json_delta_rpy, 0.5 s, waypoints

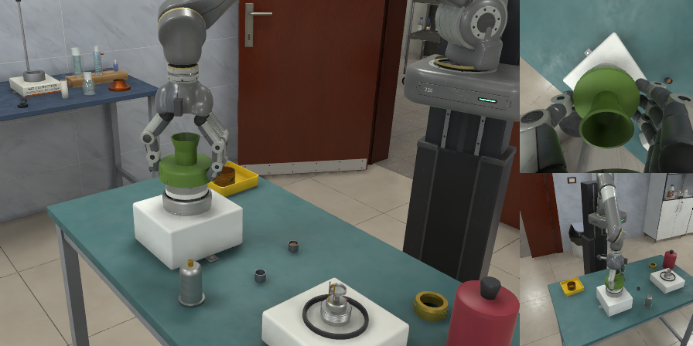R 581 -374 186, 0 0 -100, -53 85 0, 106, tips 0 -65 176, 30 56 178, 0 64 178, -30 56 178. Camera 1353 362 627, -75 -53 -40, -59 81 2

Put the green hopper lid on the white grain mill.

{"arm": {"position": {"x": 0.9, "y": -0.2, "z": -33.7}, "rotation": {"roll": -0.1, "pitch": -0.1, "yaw": 0.0}, "grip": 0.59, "thumb": {"thumb_x": 0.0, "thumb_y": 32.0, "thumb_z": -2.4}, "index": {"index_x": 0.0, "index_y": -16.5, "index_z": -1.0}, "middle": {"middle_x": 0.0, "middle_y": -23.5, "middle_z": -0.9}, "ring": {"ring_x": 0.0, "ring_y": -17.2, "ring_z": -1.0}}}
